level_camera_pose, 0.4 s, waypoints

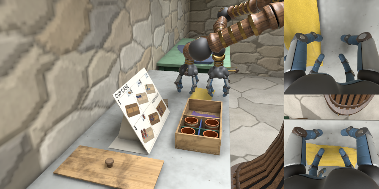R 482 586 1446, 7 100 -1, -89 6 -46, 87, tips 0 -53 179, 54 0 179, 0 54 179, -54 0 179. L 283 584 1511, -7 100 2, -89 -5 -45, 87, tips 0 53 178, 53 0 179, 0 -54 179, -53 0 179. Base. Camera 624, -1 38 93, 100 3 0
R621646611507600499411506454087t500500500i500500500m500500500r500500500 L571646628493600502411495455087t500500500i500500500m500500500r500500500 B500500500

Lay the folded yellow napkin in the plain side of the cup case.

R616648613507600498411506454087 L575648626493600502411495455088
